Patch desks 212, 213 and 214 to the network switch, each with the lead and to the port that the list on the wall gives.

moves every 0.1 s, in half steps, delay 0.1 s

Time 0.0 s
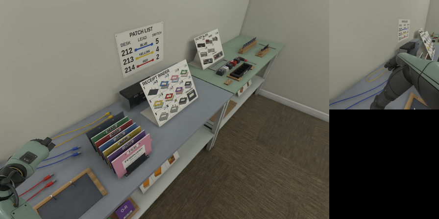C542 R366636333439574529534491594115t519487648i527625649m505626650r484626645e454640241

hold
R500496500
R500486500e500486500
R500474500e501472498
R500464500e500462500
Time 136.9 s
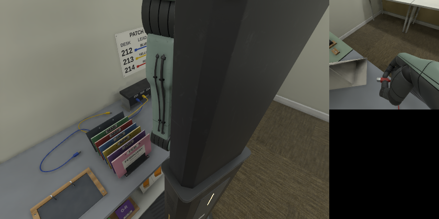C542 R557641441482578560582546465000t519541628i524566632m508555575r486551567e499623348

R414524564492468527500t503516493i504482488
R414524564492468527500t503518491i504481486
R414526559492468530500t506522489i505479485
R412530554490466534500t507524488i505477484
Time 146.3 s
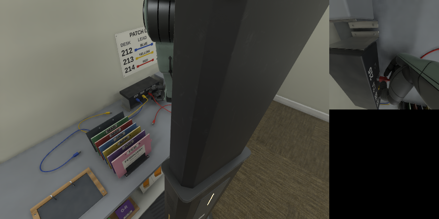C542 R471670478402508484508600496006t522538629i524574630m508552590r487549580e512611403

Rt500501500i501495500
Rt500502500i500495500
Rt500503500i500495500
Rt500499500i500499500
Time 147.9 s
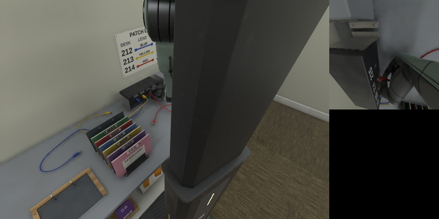C542 R471670478402508484508600496000t521542629i524567631m508552578r486550570e512611403

R487498511m500501498r500501498
R486496513
R485496515
R487496515
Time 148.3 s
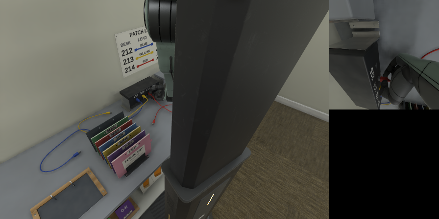C542 R470670479401508485508600496000t519542628i524568631m508554576r486551567e511610404

R488494516502500501500
R490492517
R490492517
R488492514
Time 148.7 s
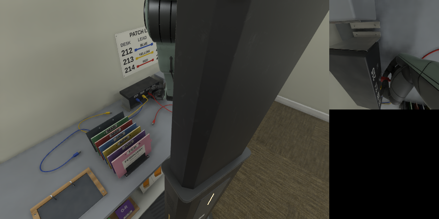C542 R470670480401507485508600496000t518543628i524568632m508554575r486551567e511610405

R488494509
R484496507
R484498505
R482500504
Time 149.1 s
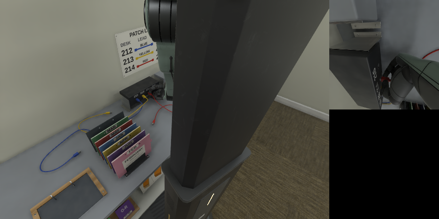C542 R470670480401507485508600496000t518543627i524568632m508554575r486551567e511610405

R481502505
R483502506
R486502508
R488502505
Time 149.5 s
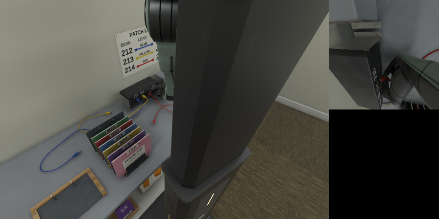C542 R470670480401507485508600496000t518543627i524568632m508554575r486551567e511610405

R493504501
R495504497
R496506495
R497506496
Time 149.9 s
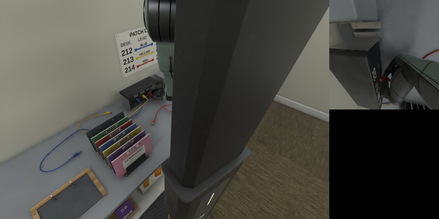C542 R470670480401507485508600496000t519542627i524568632m508554575r486551567e511610404

hold
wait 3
R497504496t506520490i505481487m500500501r500500501
R499502497t504509495i502492493m500499506r500498505
Rt503497501i499506498m500498509r500497508
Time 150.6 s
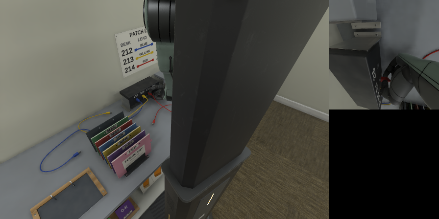C542 R470670480401507485508600497000t519542628i524567632m508554576r486551568e511610404

Rt503492502i499511499m500500507r500499507
R500502500t503491502i499512500m500500505r500499507
Ri499507501m499500506r500500506
R502500497t500499499i500501500r500499506
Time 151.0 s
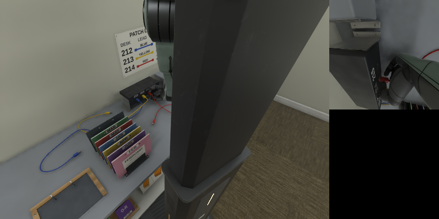C542 R470670479401507484508600496012t523534629i524578630m508552585r487549577e511610404

R504500493m500500503r500500504
R503500495i500499500
hold
R501500498
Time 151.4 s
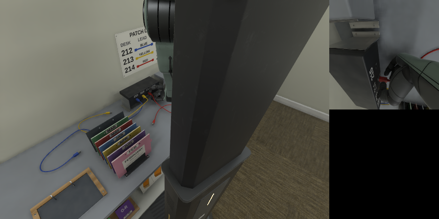C542 R471670479401507484508600497012t522534628i523578630m508552589r487548582e512611403

Rr500500499
R498500499
Rm500501501
Rr500500499
hold
Rr500500499
Rt500503500i500496500
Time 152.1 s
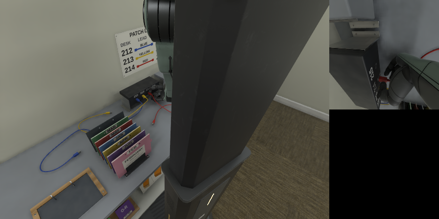C542 R471670479401507484508600497012t522534628i523578630m508553590r487548581e512611403

Rt500505500i501495500
Ri501495500
Ri501495500
Ri500495500
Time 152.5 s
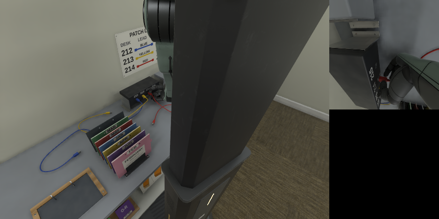C542 R471670479401507484508600497006t522538628i524574630m508553590r487548580e512611403

Rt500496500i500495500
Ri500495500
Ri501495500
Rt500500501i500499500
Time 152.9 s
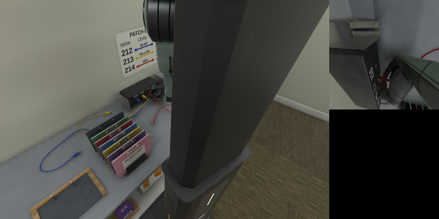C542 R471670479401507484508600497005t522536628i524568631m508553590r487548580e511611403

Rt500507498i501495497m500500498r500500498
Rt501515494i502488492m500499496r500500496
Rt502522489i504481487
Rt503522489i505480487m500500496r500500496
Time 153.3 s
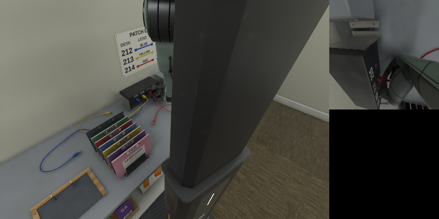C542 R471671479401507484508600496001t522539628i525566630m508552587r487548577e511611403

Rm500500496r500500497
Ri505479487m500500496r500500497
Rt503522488i505479486m500500496r500501497
Rt503523488i505478486m500500496r500501497
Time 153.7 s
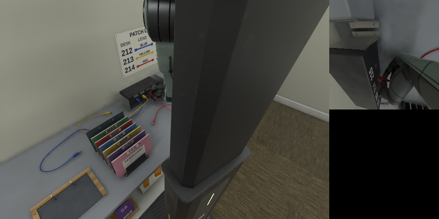C542 R471671479401507485508600497000t522540628i525565631m508552582r487549573e512611403

hold
Ri505478485m500500497r500501497
hold
R496500503t503524487m500501498r500501498
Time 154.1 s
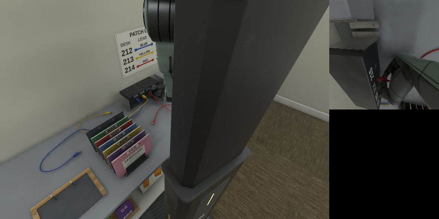C542 R471671479401507485508600497000t522540629i525565631m508552578r487550569e512611403

R497500505r500501498
R493498508
R491496511
R489496515
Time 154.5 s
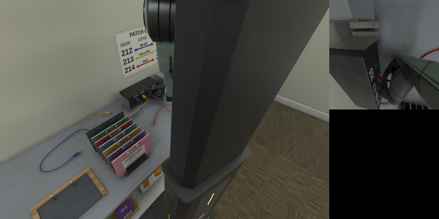C542 R471671479401507485508600496000t521540629i525566632m508553576r487551567e512610404

R487494515
R488494516
R490494517
R490492517
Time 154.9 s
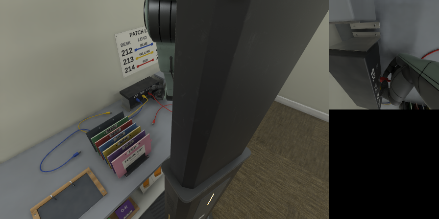C542 R470670480401507485508600496000t519541628i525566632m508553576r487551567e512610405

R494492515
R494492510
R491492509
R489494508
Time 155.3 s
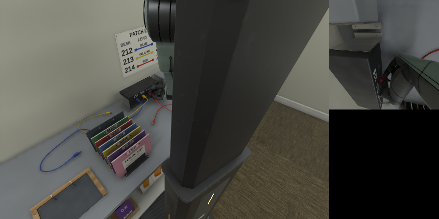C542 R470670481401507485508600496000t519542628i524567632m508553576r487551567e511609406

R485496506
R485498503
R484502505
R485502506
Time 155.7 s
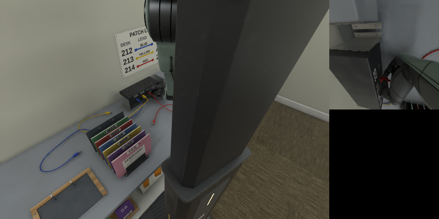C542 R470670481401507485508600496000t519541628i525566632m508553576r487551567e511610405

R486500508
R490500506
R495502502
R497502498
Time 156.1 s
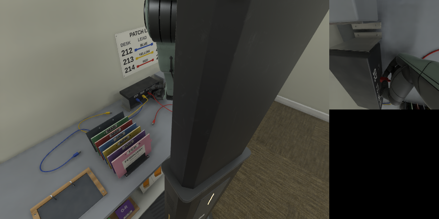C542 R470670480401507485508600496000t519541628i525566632m508553576r487551567e511609405

R497504496
R500504496
hold
hold
hold
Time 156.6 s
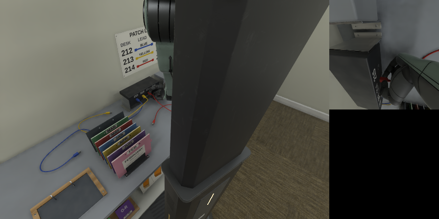C542 R470670480401507485508600497000t520541628i525566632m508553576r487551567e511610405

hold
Rm500501499
Rt505514494i503487490m500500503r500499503
Rt503500500i499505497m500500507r500499507
Rt503490501i498516498m500497510r500499509
Rt502489501i498518499m500500504r500500508
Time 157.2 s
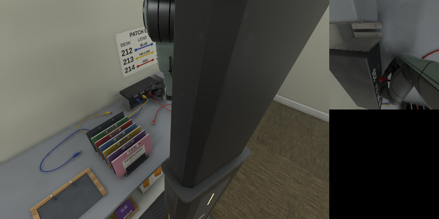C542 R470670480401507484508600497000t520541628i525567631m508553579r487550570e511610405

Rt501488502m500500503r500499508
R497500501t500495500i499504501m499501505r500498507
Rt500499499
Ri500499500
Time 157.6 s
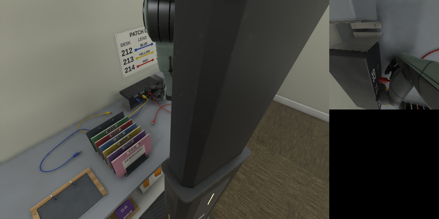C542 R470671480401507484508600496021t522528630i523584630m508552586r487548581e511610405

R500500500m500500502
Rt500501500r500500499
hold
R502500497m500501502r500501498
R519500487
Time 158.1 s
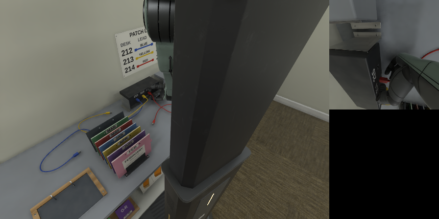C542 R470671480401507484508600496019t522529629i523583630m508552589r487548582e511610405

R534500476501500498500r500500498
R545496468509500491500r500500499
R548494472520500484500m500500499
R531492481528500474500
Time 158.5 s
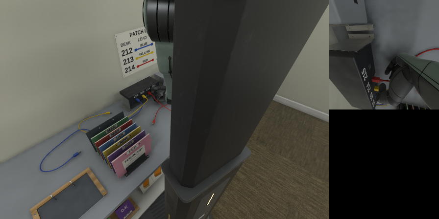C542 R477671475402511485511599500019t522530629i523583630m508553591r487548580e513613398

R516490493533498470500
R505490498537498466500
R507490499539500462500
R506488497542500462500
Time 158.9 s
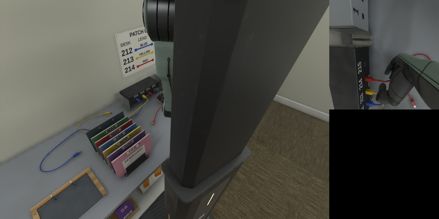C542 R482670473408537490534591523019t522530629i523583630m508553590r487548580e509619383

R505486496545500461500
R502470497543500460500
R498450495542500462500
R498428492538498469500
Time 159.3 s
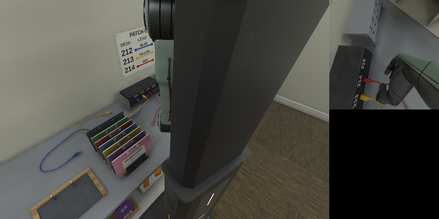C542 R484667473424565507559564549019t522530629i523583630m508553590r487548580e504622365

R495412488529496477500
R497444469521482487500
R504502445516462493500
R510534432514454496500
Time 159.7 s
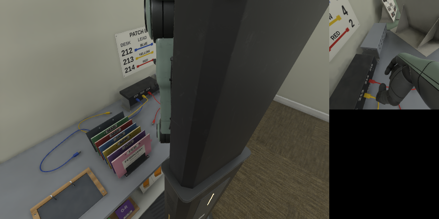C542 R485652469437575519565538565019t522530629i523583630m508553590r487548580e503623353

R517534434513456501500
R519530437512460502500
R518530444513460501500
R517528450513458498500
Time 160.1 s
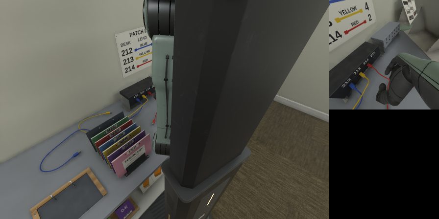C542 R487659454434575505540529587019t522530629i523583630m508553590r487548580e500622339

R513526452511454497500
R508528454511448497500
R503530458512444495500
R500528463515444494500
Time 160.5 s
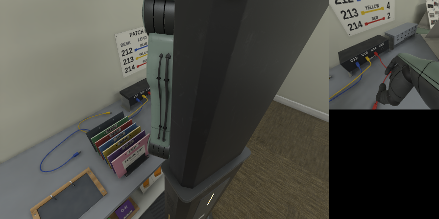C542 R490665442437577489507520598019t522530629i523583630m508553590r487548580e497621338

R499526465516444493500
R499526465515444494500
R500522468515444497500
R500520472517446498500
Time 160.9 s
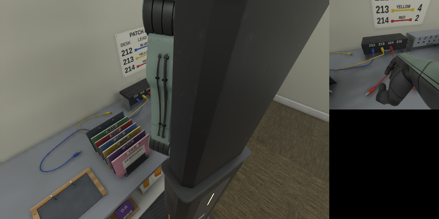C542 R490671433449582474465508593019t522530629i523583630m508553590r487548580e498622343

R502516476516450500500
R501512482512462500500
R500508488509476500500
R499504493504488500500
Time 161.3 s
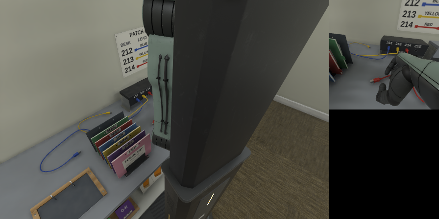C542 R491675428460586468434498575019t522530629i523583630m508553590r487548580e500623349

R501500498500496500500
hold
hold
hold
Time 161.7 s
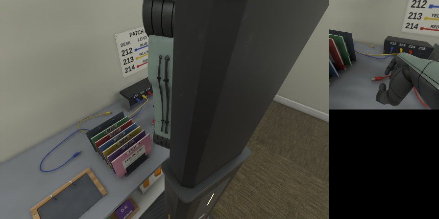C542 R491676427462586467430496571019t522530629i523583630m508553590r487548580e501623350

R490512490500496500500
R477526480500492500500
R473534475500490500500
R474534476500492500500
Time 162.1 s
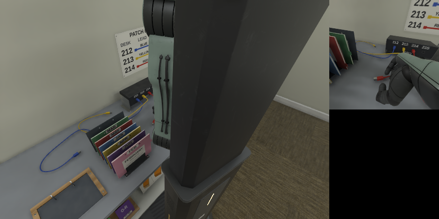C542 R488679425463586466428497569019t522530629i523583630m508553590r487548580e500623348

R485528487500496500500
R493520496500498500500
R496512500
R492506502
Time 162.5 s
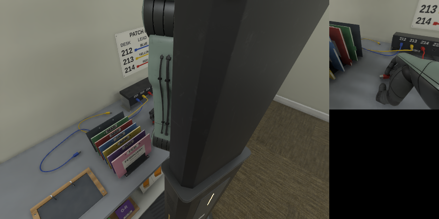C542 R485685421465586464425497566019t522530629i523583630m508553590r487548580e500623347

R487504502
R485502503
R485502503i500502502
R486498504i499503502
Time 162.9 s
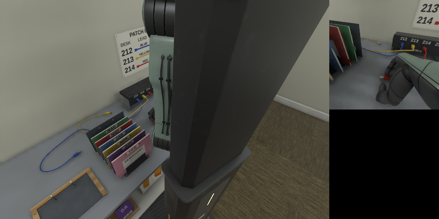C542 R482685422465586464425497566018t522530629i523581629m508553590r487548580e500623347

R491488504i499503502
R496474507i500501501
R505472512i500499500
R509478517i500499499
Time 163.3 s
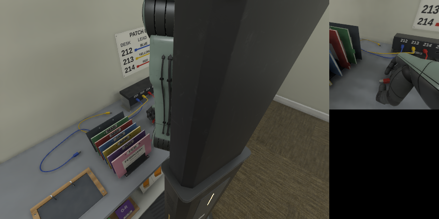C542 R480683423465586464425497566019t522530629i522584631m508553590r487548580e500623346

R507488513
hold
R500500500
hold
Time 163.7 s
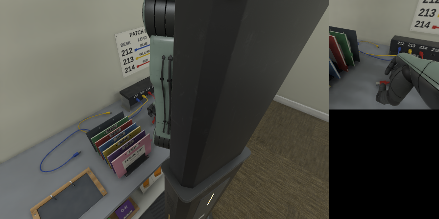C542 R482680426465586464425497566019t522530629i523583630m508553590r487548580e501623348

hold
R486502508
R472506517
R469510519
